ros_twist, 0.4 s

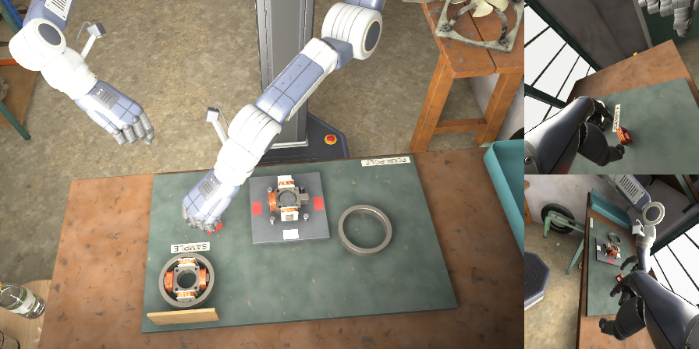R 380 -350 959, 0 0 -100, 50 87 0, 27, tips 15 18 124, 14 76 125, 6 44 74, -10 40 66, -22 40 59. L 538 -211 881, 0 0 -100, -50 86 0, 29, tips 15 -17 124, 15 -78 125, 6 -44 74, -10 -40 66, -21 -39 60. Camera 923 -97 1644, -53 0 -85, 7 100 -4

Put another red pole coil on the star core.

right_twist: {linear: {x: 0.000, y: 0.000, z: 0.000}, angular: {x: 0.00, y: 0.00, z: 0.00}}
right_gripper: {position: 0.027}
right_thumb: {thumb_x: 0.000, thumb_y: 0.000, thumb_z: 0.000}
right_index: {index_x: 0.000, index_y: 0.000, index_z: 0.000}
right_middle: {middle_x: 0.000, middle_y: 0.000, middle_z: 0.000}
right_ring: {ring_x: 0.000, ring_y: 0.000, ring_z: 0.000}
right_little: {little_x: 0.000, little_y: 0.000, little_z: 0.000}
left_twist: {linear: {x: 0.001, y: 0.001, z: -0.078}, angular: {x: -0.01, y: -0.01, z: -0.06}}
left_gripper: {position: 0.025}
left_thumb: {thumb_x: 0.000, thumb_y: -0.010, thumb_z: 0.000}
left_index: {index_x: 0.000, index_y: 0.010, index_z: 0.000}
left_middle: {middle_x: 0.000, middle_y: 0.000, middle_z: 0.000}
left_ring: {ring_x: 0.000, ring_y: 0.000, ring_z: 0.000}
left_little: {little_x: 0.000, little_y: 0.000, little_z: 0.000}
